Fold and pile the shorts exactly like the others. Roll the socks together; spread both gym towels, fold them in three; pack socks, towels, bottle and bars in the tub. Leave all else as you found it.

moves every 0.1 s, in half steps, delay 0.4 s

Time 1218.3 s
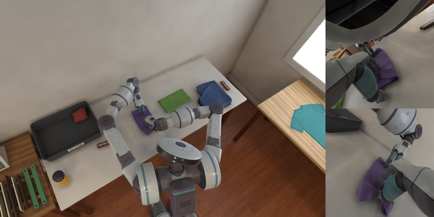C557 R506878447498600503445496584005t519541654i528565655m506567654e632829460 L482879488506599490449512585071t521488653i530396654m506396655e432823417

L499504502t500498500i500503500m500502500
Lt500497500i500505500m500505500
L500506500t500497500
Lt500496500i500505500m500505500
L501506498i500505500m500505500
L503506497t500496500i500505500m500505500
L501506496t500496500i500505500m500506500
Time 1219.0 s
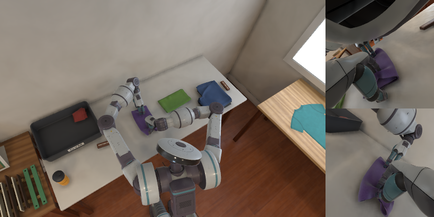C557 R506878447498600503445496584005t519541654i528565655m506567654e632829460 L481879488506599490449512585069t521487653i530398655m506397655e431823417

L501506496498500499500t500496500i500505500m500506500
L504506495t500496500i500505500m500506500
L504508495496500499500t500495500i500505500m500506499
L504508495i500506500m500506499
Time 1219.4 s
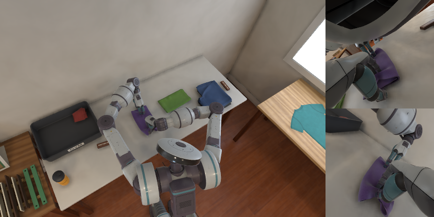C557 R506878447498600503445496584005t519541654i528565655m506567654e632829460 L482879488506599490449512585064t521485653i530402655m506400655e431823417

L504508495t500495500i500506500m500506500
L502508494t500495500i500506500m500506500
L502508494t500494500i500507500m500506500
L504508495497500497500t500494499i500507499m500507499
